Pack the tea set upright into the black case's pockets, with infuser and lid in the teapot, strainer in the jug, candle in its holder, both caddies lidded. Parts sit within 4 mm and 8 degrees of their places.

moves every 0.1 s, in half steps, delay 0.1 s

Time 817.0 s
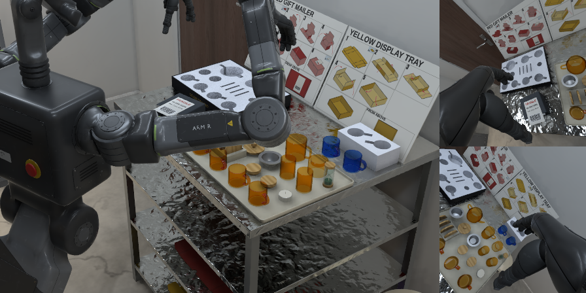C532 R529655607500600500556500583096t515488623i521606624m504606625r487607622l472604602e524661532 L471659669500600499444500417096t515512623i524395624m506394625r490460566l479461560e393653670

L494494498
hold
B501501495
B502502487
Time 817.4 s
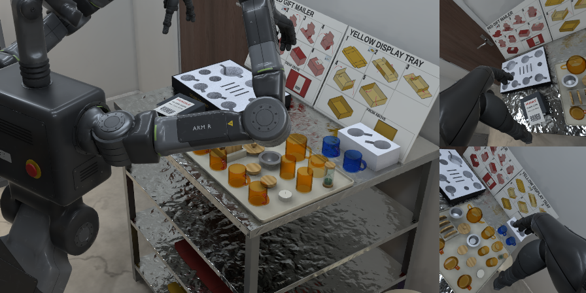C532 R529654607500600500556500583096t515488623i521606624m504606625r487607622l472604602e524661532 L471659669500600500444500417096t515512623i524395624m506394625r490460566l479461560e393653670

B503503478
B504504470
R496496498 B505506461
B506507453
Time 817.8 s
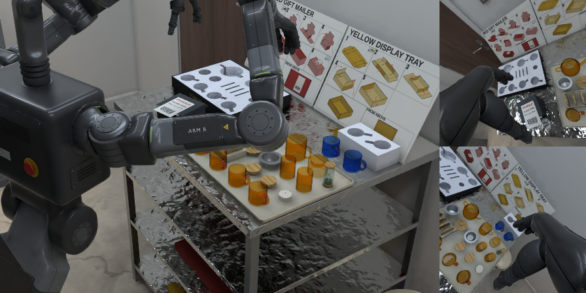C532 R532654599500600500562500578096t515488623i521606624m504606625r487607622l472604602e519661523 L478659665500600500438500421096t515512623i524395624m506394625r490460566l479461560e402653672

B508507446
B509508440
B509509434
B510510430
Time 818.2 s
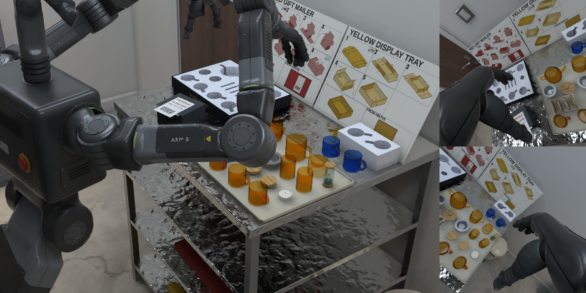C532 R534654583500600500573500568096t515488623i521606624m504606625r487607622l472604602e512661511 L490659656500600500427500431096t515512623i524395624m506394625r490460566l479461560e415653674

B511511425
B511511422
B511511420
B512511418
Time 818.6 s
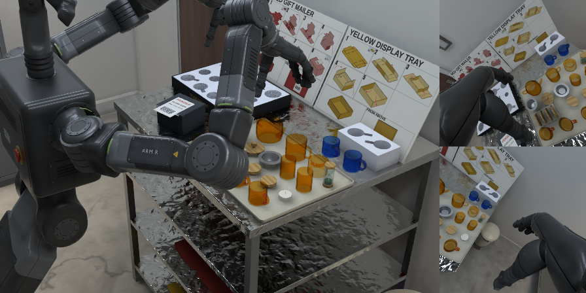C532 R532654555500600500588500548096t515488623i521606624m504606625r487607622l472604602e490661488 L508659636500600500412500452096t515512623i524395624m506394625r490460566l479461560e443653673

B512511418
B512511420
B511511422
B510510426
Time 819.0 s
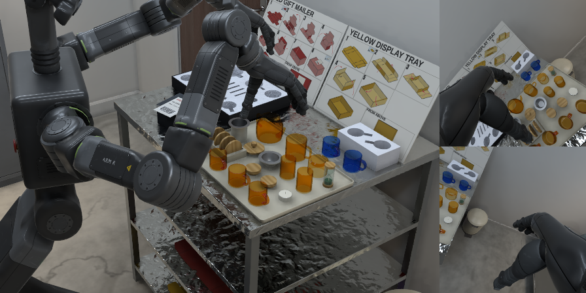C532 R524654528500600500597500525096t515488623i521606624m504606625r487607622l472604602e467661474 L521659613500600500403500475096t515512623i524395624m506394625r490460566l479461560e466653665

B510510429
B510509434
B509508439
B507508446
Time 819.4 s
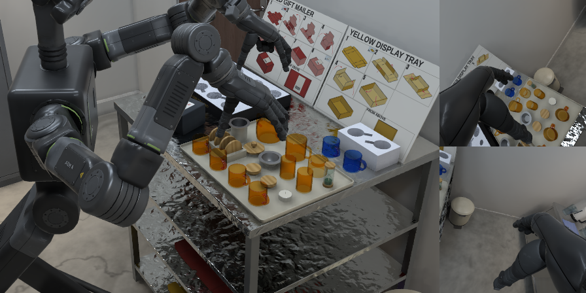C532 R511654508500600500600500504096t515488623i521606624m504606625r487607622l472604602e445661467 L527659592500600500400500496096t515512623i524395624m506394625r490460566l479461560e483653654

B506507454
B505506461
B504504469
B503503478
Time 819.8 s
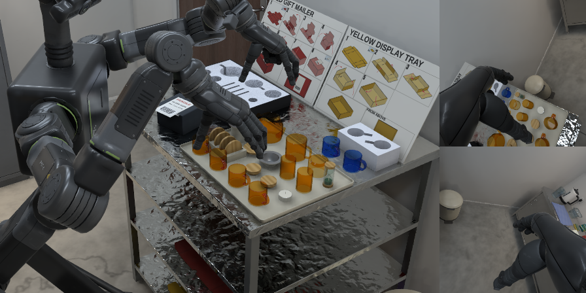C532 R503654498500600500600500491096t515488623i521606624m504606625r487607622l472604602e434661466 L528659579500600500400500508096t515512623i524395624m506394625r490460566l479461560e491653647

B502502488
hold
hold
hold
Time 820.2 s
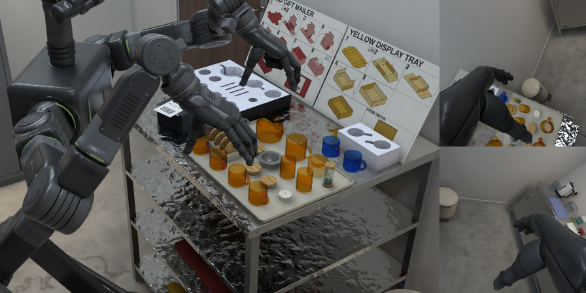C532 R499654494500600500599500487096t515488623i521606624m504606625r487607622l472604602e430661465 L528659574500600500401500513096t515512623i524395624m506394625r490460566l479461560e494653644

hold
hold
L498520508t500499500i500503501m500501500e503506512
L497544514t500494501i500510501m500507500e505508534
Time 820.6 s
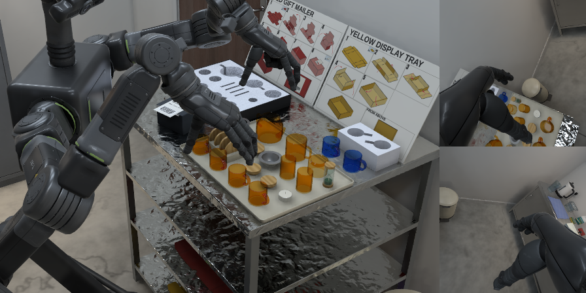C532 R499654494500600500599500487096t515488623i521606624m504606625r487607622l472604602e430660465 L528661575500600500401500512096t515512623i524395624m506394625r490460566l479461560e494653646

L497572520t500489501i500515501m500512500e506512550
L497592524t500486501i500512500m500512500e506518558
L495602526t500487500i500510499m500512500e508534552
L495604526t500489500i500504500m500511500e510550542
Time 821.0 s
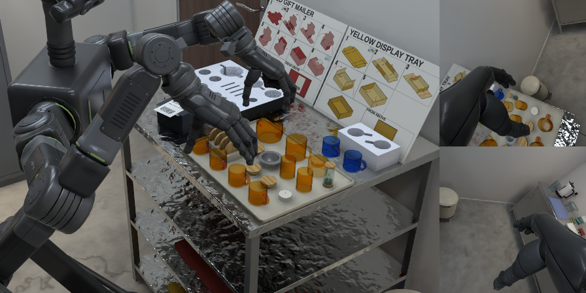C532 R499654495500600500599500487096t515488623i521606624m504606625r487607622l472604602e430661466 L528679579500600500401500512073t515498624i524411625m506408625r490460566l479461560e495657657

L495608526t500494500i500505500m500505500e508562536
L495608524t500498500i500501500e504558536
L495608526t500494500i500504500m500501500r500499500l500499499
L495604526t500499500i500501500m500502500
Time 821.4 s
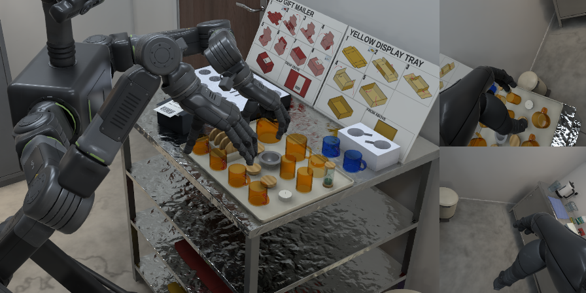C532 R499654494500600500599500487096t515488623i521606624m504606625r487607622l472604602e430660465 L527702584500600500401500513062t515491624i524415625m506413625r490460566l479461560e496670665

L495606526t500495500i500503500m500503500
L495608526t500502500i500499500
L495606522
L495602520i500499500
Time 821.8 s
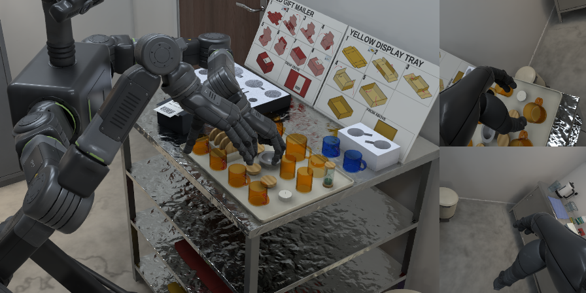C532 R499654494500600500599500487096t515488623i521606624m504606625r487607622l472604602e430661465 L526723588500600500401500513058t515489624i524416625m506416625r490459566l478461559e496680670

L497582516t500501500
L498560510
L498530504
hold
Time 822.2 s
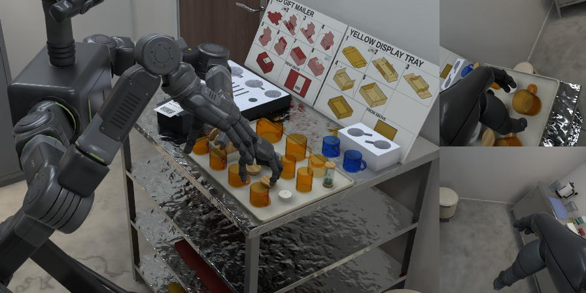C532 R499654494500600500599500487096t515488623i521606624m504606625r487607622l472604602e430661465 L526739590500600500401500513060t515491624i524416625m506416625r490459566l478461559e493691673

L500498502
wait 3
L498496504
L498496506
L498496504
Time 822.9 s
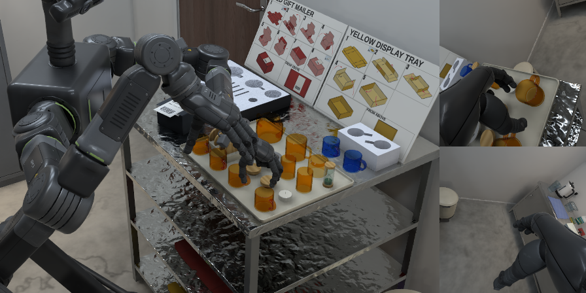C532 R499654494500600500599500487096t515488623i521606624m504606625r487607622l472604602e430661465 L526739590500600500401500513060t515491624i524416625m506416625r490459566l478461559e493691673

hold
hold
L500486498
L504478492
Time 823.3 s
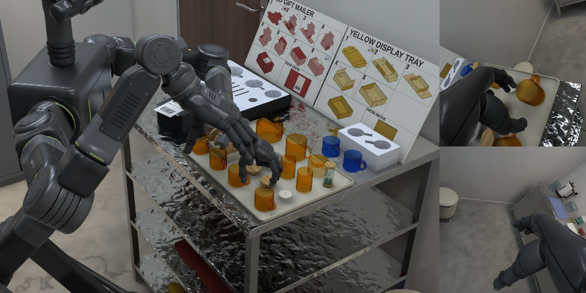C532 R499654494500600500599500487096t515488623i521606624m504606625r487607622l472604602e430661465 L526738590500600500401500512060t515491624i524416625m506416625r490459566l478461559e493691673

L511482476500498500500
L517494465500496500500
L515508471500496500500
L509518486
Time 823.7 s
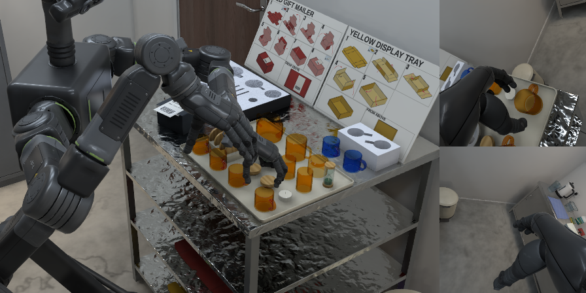C532 R499654494500600500599500487096t515488623i521606624m504606625r487607622l472604602e430661465 L529736585500600500401500511060t515491624i524416625m506416625r490459566l478461559e495690668

L502514498
L498504502
hold
hold
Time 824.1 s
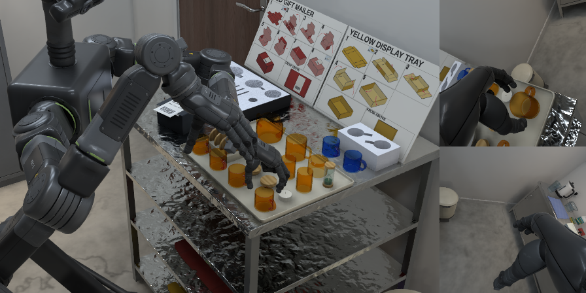C532 R499654495500600500599500487096t515488623i521606624m504606625r487607622l472604602e430660465 L530739584500600500401500510060t515491624i524416625m506416625r490459566l478461559e495692666

L498514500t500497500i500503500m500503500
L498530502t500495500i500505500m500505500
L498526502t500495500i500505500
L500512504t500495500i500505500m501505500
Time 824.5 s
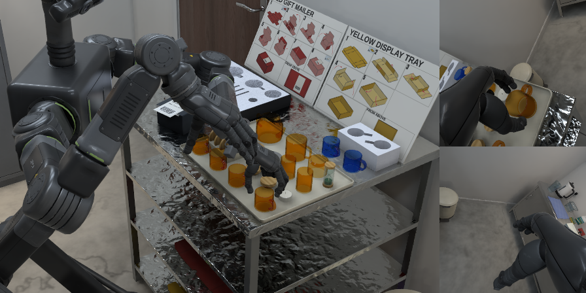C532 R499654494500600500599500487096t515488623i521606624m504606625r487607622l472604602e430661465 L530744584500600500401500510052t515487624i524420625m506420625r490459566l478461559e494694666

L500504502t500496500i500505500m501505500
Lt500496500i500505500m500505500
Lt500499500i500501500m500501500
Lt500494500i500501500m500501500r500500499
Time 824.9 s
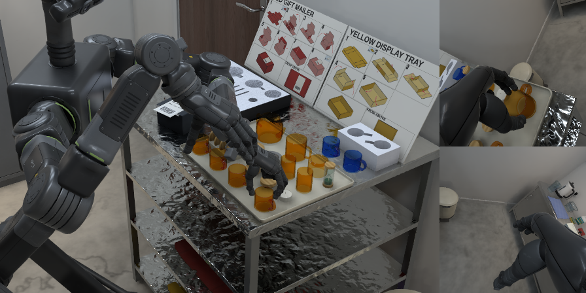C532 R499654494500600500599500487096t515488623i521606624m504606625r487607622l472604602e430660465 L530744584500600500401500510047t515485625i524423625m506423626r490459566l478461559e494695666

Lt501490499i499503500m500503499r500500497l501500497
L498496502t501488498i499505499m500505498
L498478504r500500497
L498454510t501488498i500507499m500507498r500500497l501500498e506472506
L493432530m500507499l500500498e503460528
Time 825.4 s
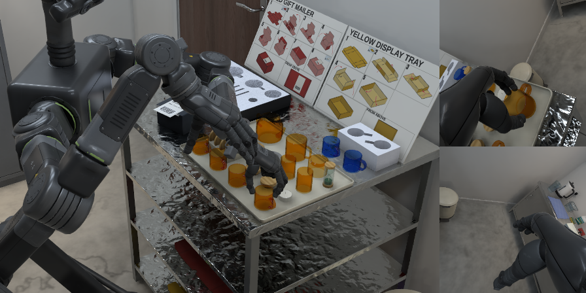C532 R499654494500600500599500487096t515488623i521606624m504606625r487607622l472604602e430661465 L530740584500600500401500510045t515484624i524423625m506423625r490460562l479460556e495692666

L486422553500502500500r500500497l500500498
L481430577500504500500r500500497l500500498
L478450593500506500500
L478466603500506500500r500499497l500499498
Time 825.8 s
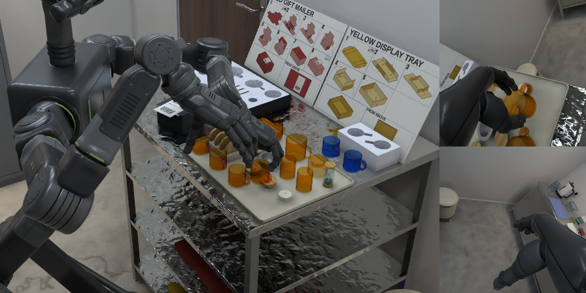C532 R499654494500600500599500487096t515488623i521606624m504606625r487607622l472604602e430660465 L526727599500600500401500513045t515484624i524424625m507424625r490460559l479460554e492686681

L476478607500506500500e454484602
L474490607500506502500e442488606
L474496607500506502500r499499499l500499499e432490601
L475496609500506500500e420490599
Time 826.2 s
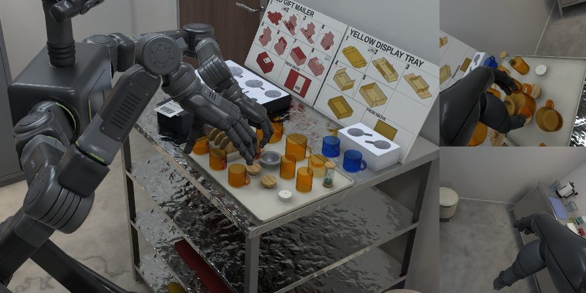C532 R499654494500600500599500487096t515488623i521606624m504606625r487607622l472604602e430661465 L521724618500600500401500517045t515484624i524424625m507424625r490459557l478459552e483684698

L473498609502506500500e412490592
L474498607500506500500r500498499l500499499e402488586
L474500607500508502500e393488580
L474498607500508500500e383482573
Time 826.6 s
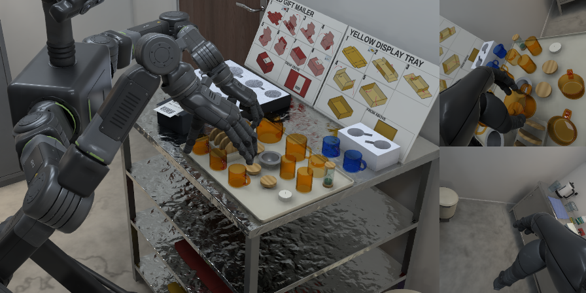C532 R499654495500600500599500487096t515488623i521606624m504606625r487607622l472604602e430661465 L515724644500600500402500522045t515484624i524424625m507424625r490457556l478458551e458681722

L474498607500506500500
L472500605500504502500
L472498605500506502500
L474498605500506500500
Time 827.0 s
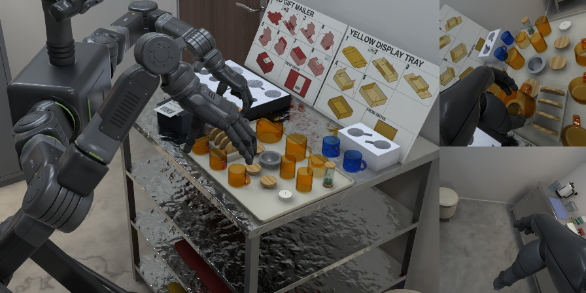C532 R499654495500600500599500487096t515488623i521606624m504606625r487607622l472604602e430661465 L509724663500600500403500526045t515484624i524424625m507424625r490457556l478458551e439678730

L472498607500506500500
L470498605500506500500
L470498607500506500500e408484498
L470500605502506500500e418490495
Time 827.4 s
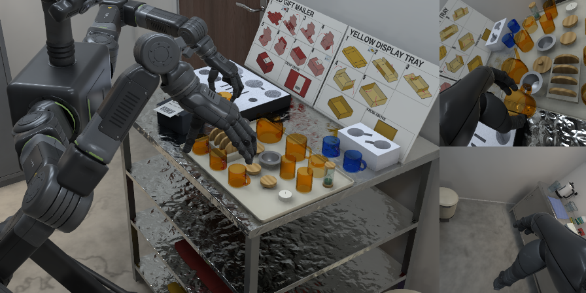C532 R499654495500600500599500487096t515488623i521606624m504606625r487607622l472604602e430661465 L502724688500600499405500530045t515484624i524424625m507424625r490457556l478458551e410671733

L470500605502506500500e430492491
L470500605500506500500e438494489
L470500603500508500500e450500490
L470500601502508500500e460504490
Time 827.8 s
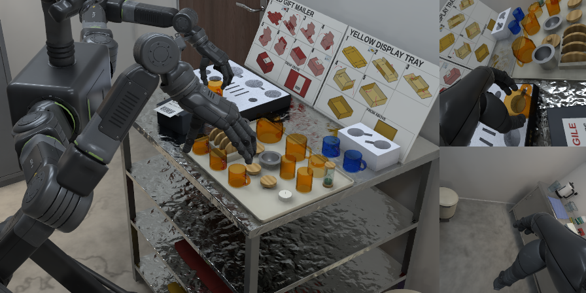C532 R499654495500600500599500487096t515488623i521606624m504606625r487607622l472604602e430661465 L496724708500600499406501534045t515484624i524424625m507424625r490457556l478458551e399670732

L470502601502506502500e466506493
L470504601500506502500e476512495
L472508599500506500500
L472518593502506500500
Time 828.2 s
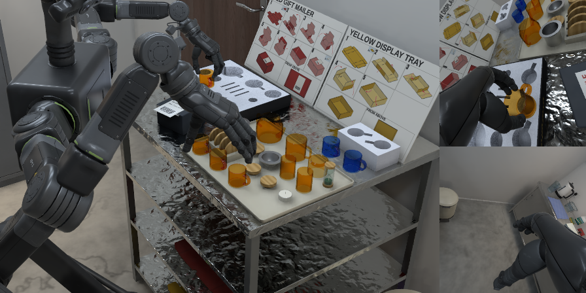C532 R499654495500600500599500487096t515488623i521606624m504606625r487607622l472604602e430661465 L488725732500600499408500539045t515484624i524424625m507424625r490457556l478458551e391673730

L474526585502506500500
L482532559
L491534536
L497522514
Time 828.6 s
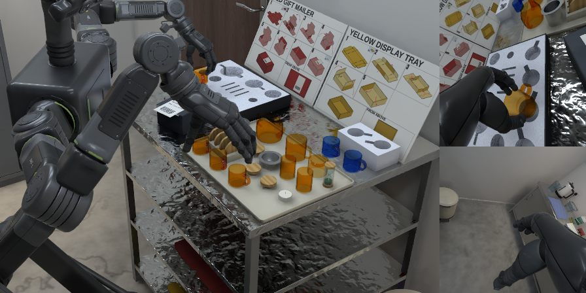C532 R499654495500600499599500487096t515488623i521606624m504606625r487607622l472604602e430661465 L483732746500600500409500541045t515484624i524424625m507424625r490457556l478458551e392675730

hold
hold
hold
L502498498500502500500
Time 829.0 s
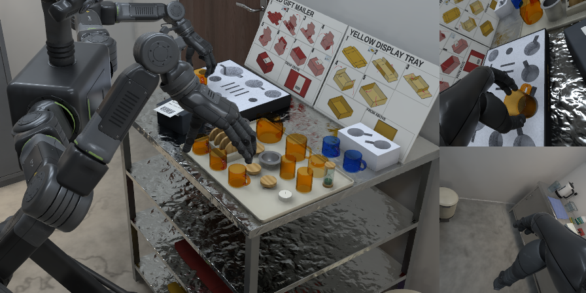C532 R499654495500600500599500487096t515488623i521606624m504606625r487607622l472604602e430661465 L483733746500600500409500541045t515484624i524424625m507424625r490457556l478458551e392675730

hold
L504502498500500502500
L506506496500502504500
L506514494500502504500
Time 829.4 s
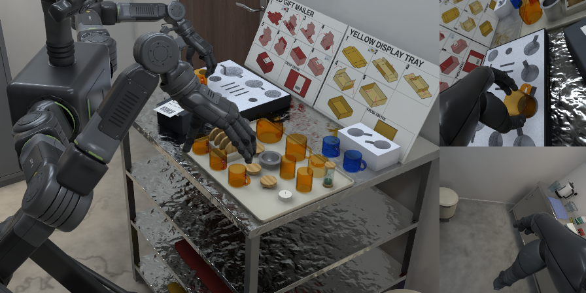C532 R499654495500600499599500487096t515488623i521606624m504606625r487607622l472604602e430661465 L483734746499600500409499542045t515484624i524424625m507424625r490457556l478458551e393675730

L504520496
L502524498
L502524498
L500524498
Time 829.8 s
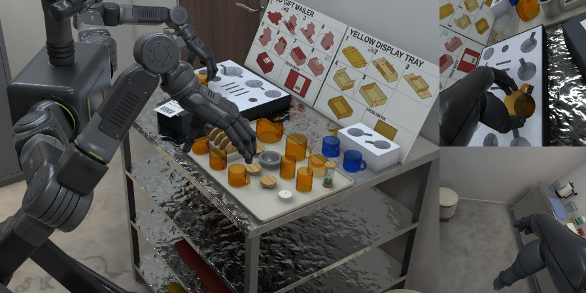C532 R499654495500600499599500487096t515488623i521606624m504606625r487607622l472604602e430661465 L484739746498600500410498543045t515484624i524424625m507424625r490457556l478458551e395676731

L502524498
L502518498
hold
hold
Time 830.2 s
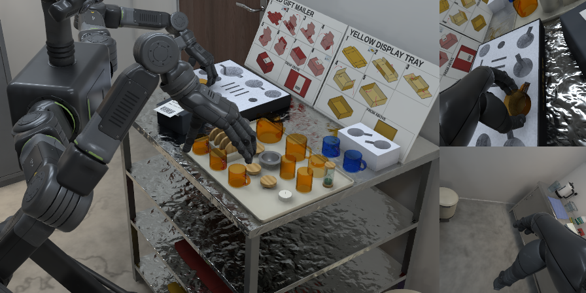C532 R499654495500600499599500487096t515488623i521606624m504606625r487607622l472604602e430661465 L484743746498600500410498543045t515484624i524424625m507424625r490457556l478458551e395676731

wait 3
L504498496
L504498494
hold
hold
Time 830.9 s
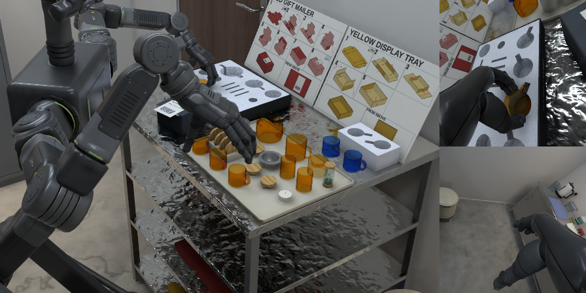C532 R499654495500600499599500487096t515488623i521606624m504606625r487607622l472604602e430661465 L484743746498600500410498543045t515484624i524424625m507424625r490457556l478458551e395676731

L502500498t501489499i499506499m500505499
Lt501495500i499503500m500502500
Lt500501500i500499500m500499500
hold
Lt500501500i500498500m500498500
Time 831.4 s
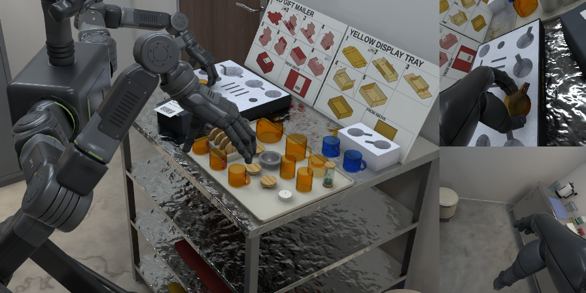C532 R499654495500600500599500487096t515488623i521606624m504606625r487607622l472604602e430661465 L484743745498600500410499543047t516486624i524423625m507423625r490457556l478458551e396676731

Lt500502500i500497500m500497500
L500494498t500503500i500496500m500496500
L502486496t500506500i500494500m500494500r500502504l501502503
L502470494t500504500l501503504
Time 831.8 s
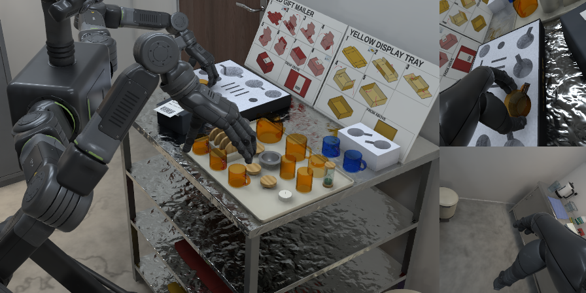C532 R499654495500600499599500487096t515488623i521606624m504606625r487607622l472604602e430661465 L484743745498600500410499543053t515488624i524420625m507420625r490457556l478458551e395676731

L507454486t500502500r500502507l500502504
L522446459r500500504l501502503
L539448428r500500502l501501503
L550462406r500500502l501501503
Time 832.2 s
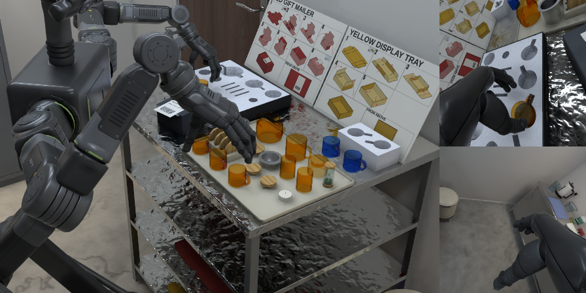C532 R499654495500600499599500487096t515488623i521606624m504606625r487607622l472604602e430661465 L487733740498600500410499543060t515491624i524416625m507416625r490459562l479461556e395674731

L552478400r500500502e526496505
L552488396e538502508
L552494398r500500502l500500501
L552494398
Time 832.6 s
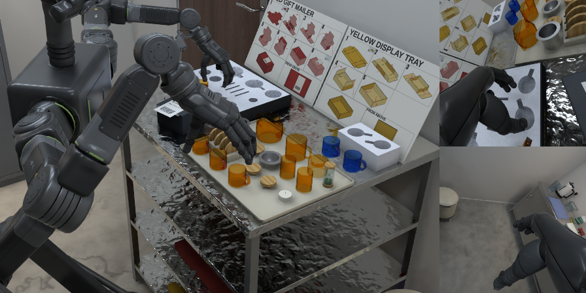C532 R499654495500600500599500487096t515488623i521606624m504606625r487607622l472604602e430660465 L500729716498600500410498543060t515491624i524416625m507416625r490459564l479462558e403673733

L552500396l500499501
L554498396500498498500r500501501
L552500396
L552498396
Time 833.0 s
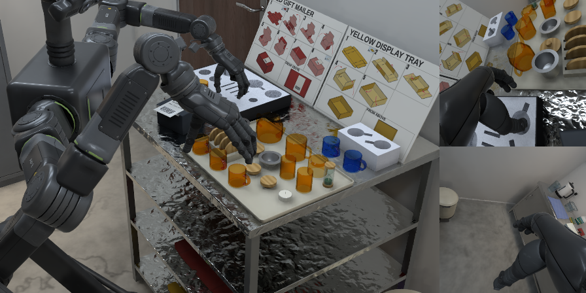C532 R499654495500600499599500487096t515488623i521606624m504606625r487607622l472604602e430660465 L511729695498600500409498542060t515491624i524416625m507416625r490460566l479461559e418674734

L552498398
L552498398
L552498396
L550498398
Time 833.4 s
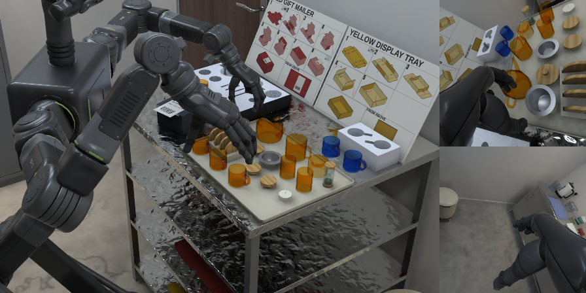C532 R499654495500600499599500487096t515488623i521606624m504606625r487607622l472604602e430660465 L523729673498600500409499542060t515491624i524416625m507416625r490460566l479461559e439678730

L550498398500498498500
L552498398e596510454
L550498398e594506446
L550498400e593506436
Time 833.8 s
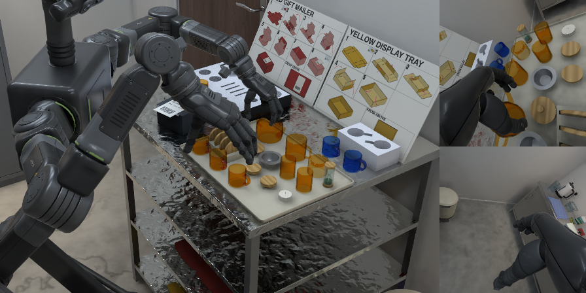C532 R499654495500600500599500487096t515488623i521606624m504606625r487607622l472604602e430661465 L534729652499600500409499541060t515491624i524416625m507416625r490460566l479461559e460680721

L550500400
L550498400
L548498400
L548500400
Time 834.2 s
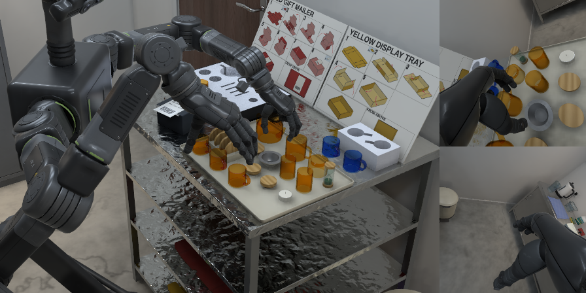C532 R499654495500600500599500487096t515488623i521606624m504606625r487607622l472604602e430660465 L545729630499600500409499541060t515491624i524416625m507416625r490460566l479461559e478682705

L548504400e562502412
L548510402
L546518408500500496500
L533526431
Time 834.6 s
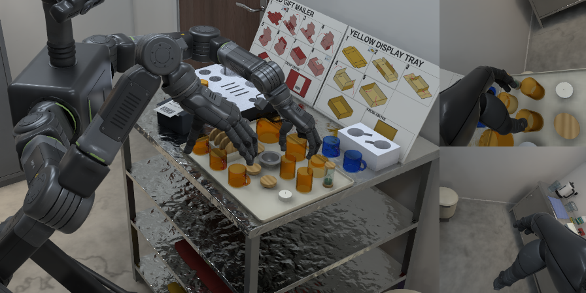C532 R499654494500600500599500487096t515488623i521606624m504606625r487607622l472604602e430661465 L556732609499600500409499541060t515491624i524416625m507416625r490460566l479461559e490684685

L520532459
L507522486
L500506500
hold
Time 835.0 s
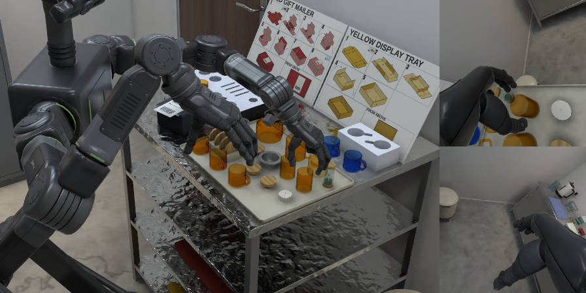C532 R499654494500600500599500487096t515488623i521606624m504606625r487607622l472604602e430661465 L559736604500600500409500541060t515491624i524416625m507416625r490460566l479461559e492686679

hold
hold
hold
L498498504
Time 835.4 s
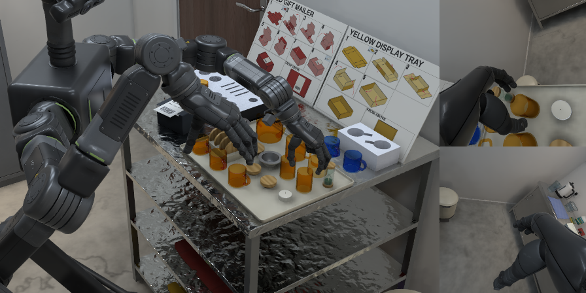C532 R499654494500600500599500487096t515488623i521606624m504606625r487607622l472604602e430661465 L559736604500600500409500541060t515491624i524416625m507416625r490460566l479461559e492686679

L496498506
hold
hold
hold
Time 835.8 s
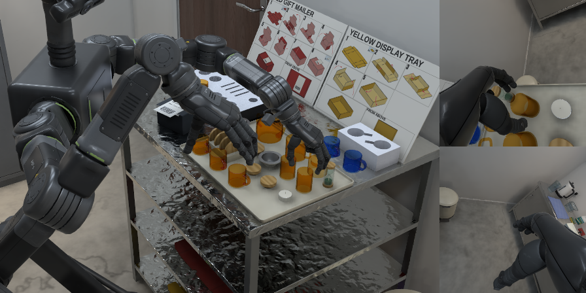C532 R499654494500600500599500487096t515488623i521606624m504606625r487607622l472604602e430661465 L559736604500600500409500541060t515491624i524416625m507416625r490460566l479461559e492686680

L500518502t500498500i500502500m500502500
L500534502t500495500i500505500m500505500
L500530502
L500514502t500495500i500505500m500505500
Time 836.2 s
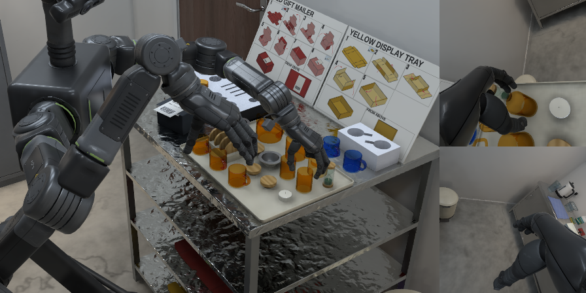C532 R499654494500600500599500487096t515488623i521606624m504606625r487607622l472604602e430661465 L559741604500600500409500541054t515488624i524419625m507419625r490460566l479461559e492688680

Lt500496500i500505500m500505500
Lt500496500i500505500m500505500
Lt499496500i500505500m500505500
Lt499496500i500505500m500505500
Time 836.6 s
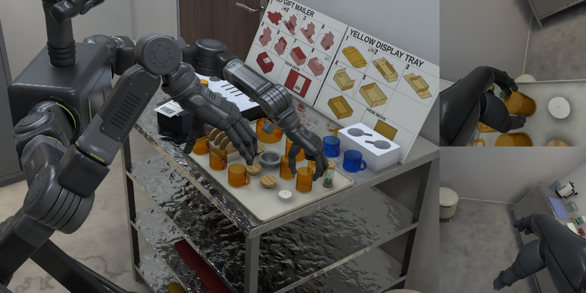C532 R499654494500600500599500487096t515488623i521606624m504606625r487607622l472604602e430661465 L559742604500600500409500541044t516483624i524425625m507425625r490460566l479461559e492689679

Lt500496500i500505500m500505500
Lt500501500i500505500m500500499
Lt500496499i499501499m500502499
L498494502t501490498i499503499m500504498r500500498l500500498
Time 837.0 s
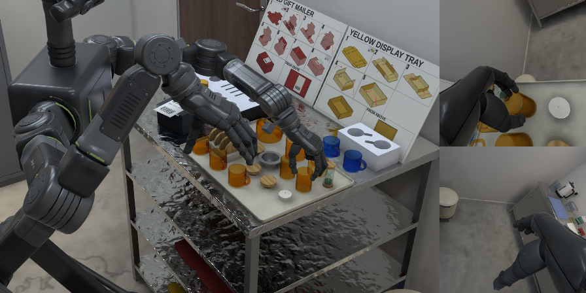C532 R499654494500600500599500487096t515488623i521606624m504606625r487607622l472604602e430661465 L559742604500600500409500541040t515484625i524429626m507427625r490460566l479461559e492689679

L498476504t501484498i499504499m500506499r500500497l501500497
L498452504t501486498i500506499e502472504
L496424512m499507498r500500497l501499497e499458514
L489406522i499507499m499508498r500500497e495454524
